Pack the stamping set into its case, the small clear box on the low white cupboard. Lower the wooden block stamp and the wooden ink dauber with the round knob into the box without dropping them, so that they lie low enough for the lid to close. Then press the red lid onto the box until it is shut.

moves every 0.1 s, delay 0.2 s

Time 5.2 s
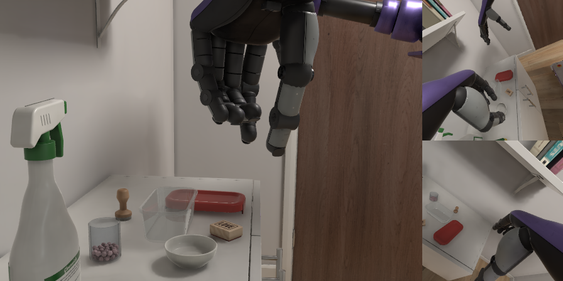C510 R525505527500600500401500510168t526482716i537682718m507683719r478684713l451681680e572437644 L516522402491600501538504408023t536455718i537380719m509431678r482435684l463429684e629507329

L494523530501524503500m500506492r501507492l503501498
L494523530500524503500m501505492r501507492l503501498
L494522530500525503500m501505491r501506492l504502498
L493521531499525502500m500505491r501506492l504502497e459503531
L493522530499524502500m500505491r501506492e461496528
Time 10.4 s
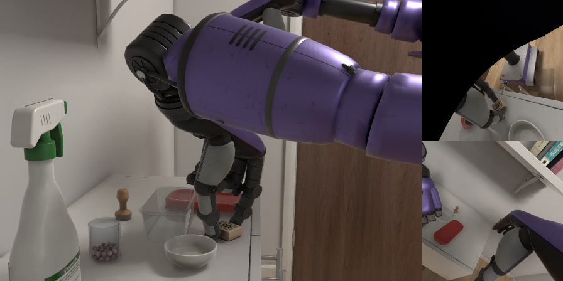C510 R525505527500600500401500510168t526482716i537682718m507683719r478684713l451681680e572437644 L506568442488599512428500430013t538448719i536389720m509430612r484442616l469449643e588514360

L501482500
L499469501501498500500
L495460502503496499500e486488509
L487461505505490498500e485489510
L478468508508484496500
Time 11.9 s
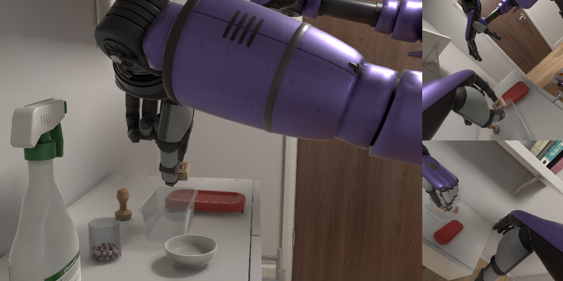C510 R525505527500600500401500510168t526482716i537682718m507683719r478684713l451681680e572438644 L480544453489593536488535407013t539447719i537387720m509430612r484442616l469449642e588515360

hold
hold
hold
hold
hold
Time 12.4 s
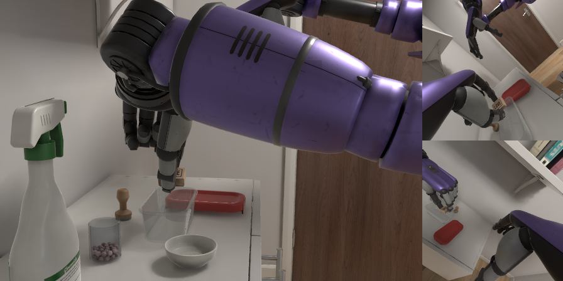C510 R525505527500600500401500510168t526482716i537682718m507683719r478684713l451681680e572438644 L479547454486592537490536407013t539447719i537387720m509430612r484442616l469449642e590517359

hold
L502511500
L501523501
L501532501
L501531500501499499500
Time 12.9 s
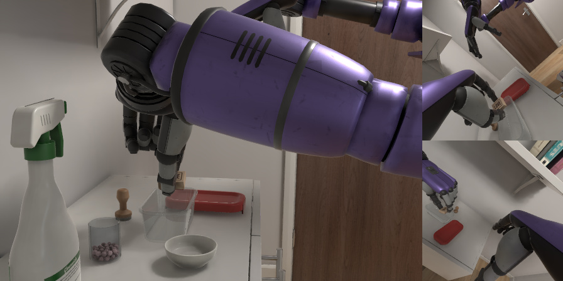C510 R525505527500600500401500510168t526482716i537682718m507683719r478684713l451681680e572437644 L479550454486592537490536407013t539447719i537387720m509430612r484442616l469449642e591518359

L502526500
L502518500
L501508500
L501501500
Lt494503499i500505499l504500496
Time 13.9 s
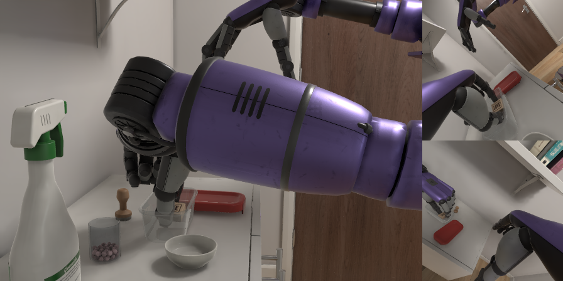C510 R525505527500600500401500510168t526482716i537682718m507683719r478684713l451681680e572438644 L479564454487592537491537407016t533452717i537389719m509430612r484442616l469450639e593524361

Lt510496502i500497501l503500496
Lt510495502i500501501l503500496
L502502500500500500500t508494502l503499496
Lt503497502l503499496
Lt497502502l503499496
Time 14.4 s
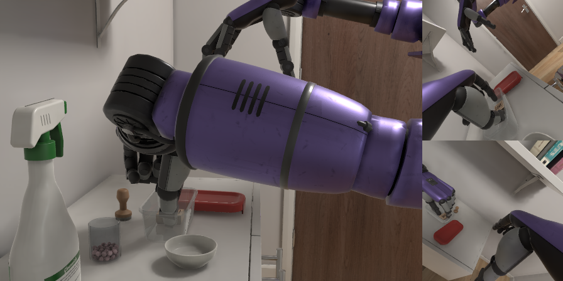C510 R525505527500600500401500510168t526482716i537682718m507683719r478684713l451681680e572438644 L479564454486592537491536407017t544450718i537384720m509430612r484442617l468450634e593524361

Lt491508501l503499496
Lt487508499l503499496
L500502500t486504497l503499496
Lt490504497l503499496
L501499500t498508498r499500501l503499496
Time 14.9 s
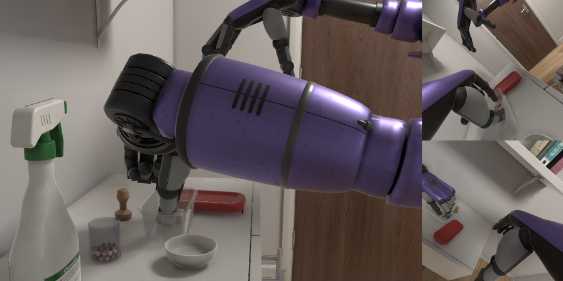C510 R525505527500600500401500510168t526482716i537682718m507683719r478684713l451681680e572438644 L479564454487592537491536407017t535450719i537384720m509430612r484442617l468449629e593524361

L501488500t509510501e489494508
L501476500500500501500t513507503l503499496
L499463501499500504500t509499502
L499460503497501508500t500494500i500499499
L495468505495501514500t496493499l503499496
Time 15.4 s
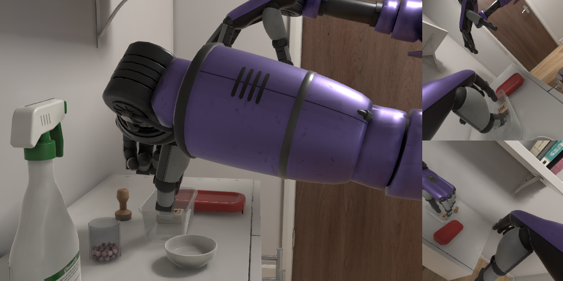C510 R525505527500600500401500510168t526482716i537682718m507683719r478684713l451681680e572437644 L479558454486592537490536407027t540460719i537384720m509430612r484442616l468448625e592522360

L491482507493501520500
L490496508493502523500t498498500i500499500
L490504507493502523500l503499497e506508499
L490508507494502523500e507510499
L490509508494503523500l503499497
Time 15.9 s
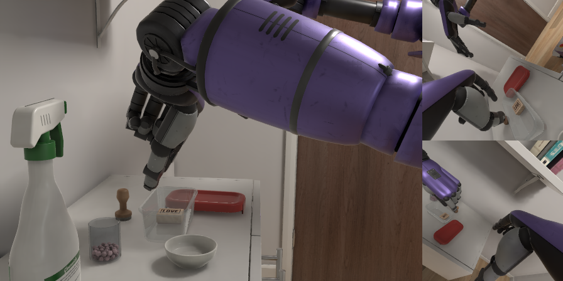C510 R525505527500600500401500510168t526482716i537682718m507683719r478684713l451681680e572437644 L472547457457587526480518404020t537453718i537383719m509430612r484442616l467448622e594518356

L491511507494503522500l503499497
L491511506495502519500
L492512505497502514500l503499497
L493512504498502510500l502499497
L497508502499501506500
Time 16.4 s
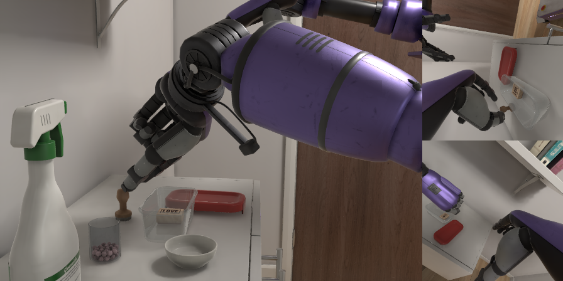C510 R525505527500600500401500510168t526482716i537682718m507683719r478684713l451681680e572438644 L464551460428567517474496404020t536453718i537383719m509430612r484442616l467447620e601522352

Ll503498497
Ll503498497
Ll503498497
Ll502499497
Ll502499497
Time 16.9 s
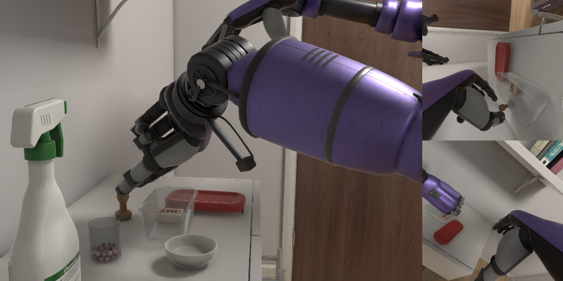C510 R525505527500600500401500510168t526482716i537682718m507683719r478684713l451681680e572438644 L462553461423562517473493404020t536453718i537383719m509430612r484442617l467446617e603525352

Ll502498497
Ll502498497
L500500500l502498497
L497507501l502498497
L494514502500500499500l502498497
L492518502l502498497
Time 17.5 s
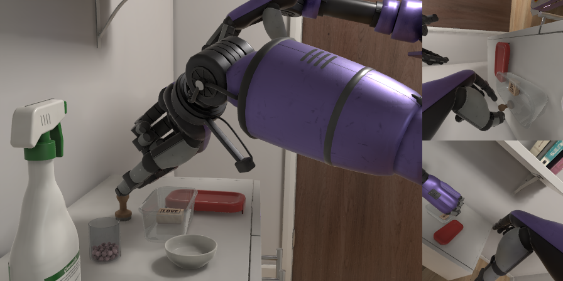C510 R525505527500600500401500510168t526482716i537682718m507683719r478684713l451681680e572438644 L462554461424562517473493404020t536453718i537383719m509430612r484442617l466444612e603525353

L492517501l502498497
L494515502l502498497
L496511501l501498497
L499505500
hold
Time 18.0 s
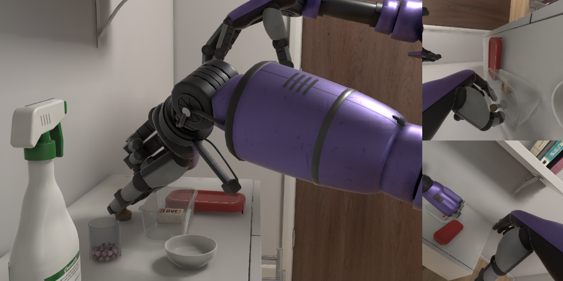C510 R525505527500600500401500510168t526482716i537682718m507683719r478684713l451681680e572438644 L457564462425563518472494404020t536453718i537383719m509430612r484442617l465441608e601529357

L501498500
L501499500499500500500
hold
L501499500t499489500i500505500
Lt498490501i501505500
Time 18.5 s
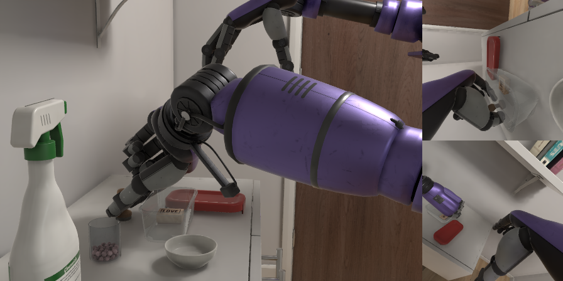C510 R525505527500600500401500510168t526482716i537682718m507683719r478684713l451681680e572438644 L457565462424563517473493404020t536453718i537383719m509430612r484442617l465440606e601529358

Lt498490500i501505500
Lt500489499i501505500
Lt501491499i500505500
Lt501494500i500505500
Li500505500
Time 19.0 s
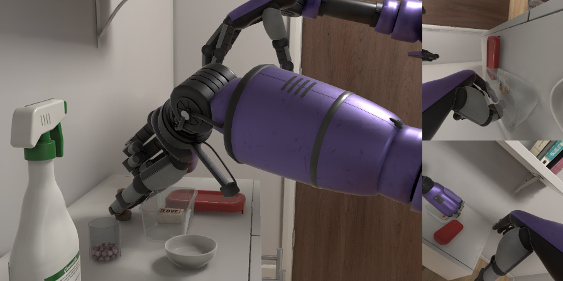C510 R525505527500600500401500510168t526482716i537682718m507683719r478684713l451681680e572438644 L457565462424563517473493404002t535438718i538390720m509430612r484442617l465440606e601529358

Li500505500
Li500505500
Li499505500
Li499505499
Lt502498499i499505500
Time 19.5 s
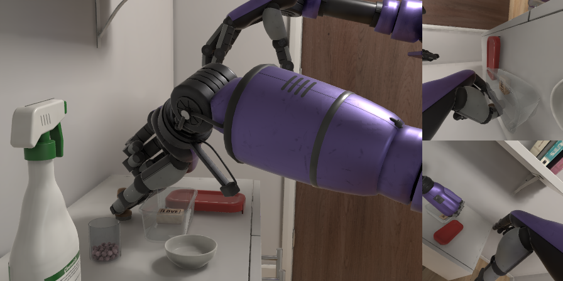C510 R525505527500600500401500510168t526482716i537682718m507683719r478684713l451681680e572438644 L457565462424563517473493404000t536435719i538396720m509430612r484442617l465440606e601529358

Lt502496498i499505499
L501497500t502495498
L501487500t502493498
L501474499
L503458497498500497500
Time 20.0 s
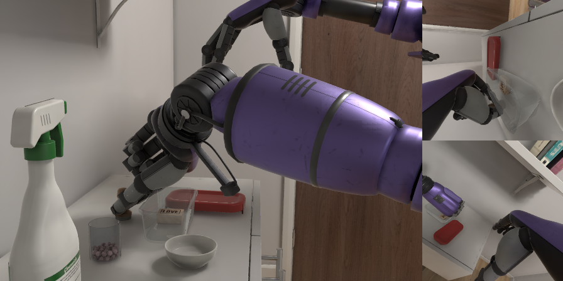C510 R525505527500600500401500510168t526482716i537682718m507683719r478684713l451681680e572438644 L457564462424563517473493404000t537435718i536399720m509430612r484442617l465440606e601529358

L505450496496500492500
L508458492493500485500e462473519
L511472489490500480500
L513484487489500477500
L513490487488500476500
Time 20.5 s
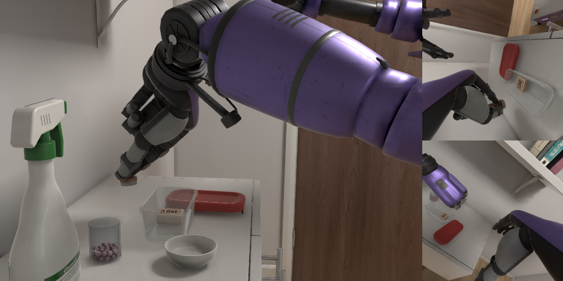C510 R525505527500600500401500510168t526482716i537682718m507683719r478684713l451681680e572437644 L460545459434574512471490405000t538434718i536398721m509430612r484442617l465440606e593519358

L514496487487499475500
L513499488487499476500
L513501488487499476500
L513502488486499476500
L513504489486499478500e464472551
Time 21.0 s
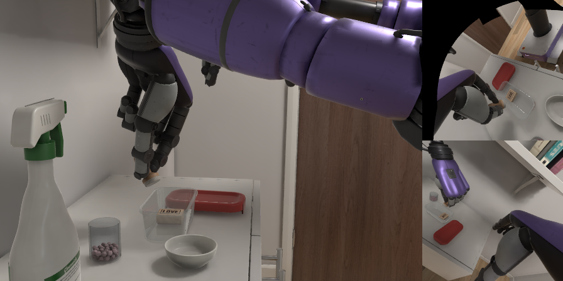C510 R525505527500600500401500510168t526482716i537682718m507683719r478684713l451681680e572437644 L469544451472596495463485408000t538434718i536398721m509430612r484442617l465440606e574503371

L513505491487500480500e469468547
L510506492490500485500e476471539
L507506494492499490500e483478532
L506504497e487488523
L503501499e492495516
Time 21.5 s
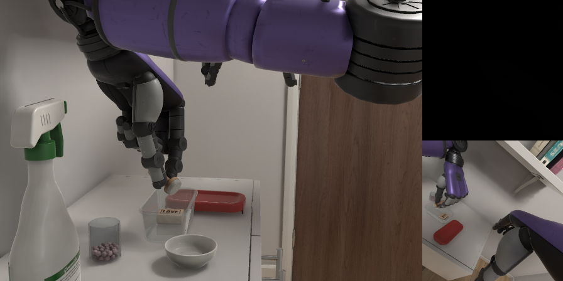C510 R525505527500600500401500510168t526482716i537682718m507683719r478684713l451681680e572437644 L477548444509597477456483412000t538434718i536398721m509430612r484442617l465440606e560489389

hold
L502499500500500501500
hold
hold
hold
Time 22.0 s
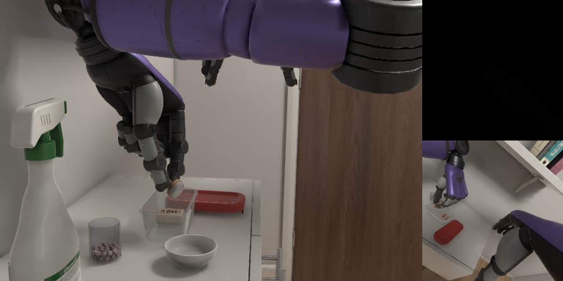C510 R525505527500600500401500510168t526482716i537682718m507683719r478684713l451681680e572437644 L478549443511596474457481412000t538434718i536398721m509430612r484442617l465440606e558486390

hold
hold
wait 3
L502511500
L502523499
L502532498
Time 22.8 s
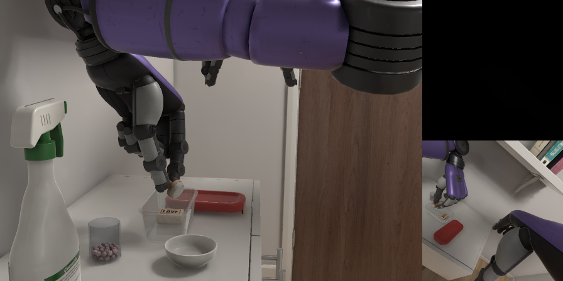C510 R525505527500600500401500510168t526482716i537682718m507683719r478684713l451681680e572437644 L478549443511596474457481412000t538434718i536398721m509430612r484442617l465440606e558487390

L501532499
L502525500
L503517501
L502508501
hold
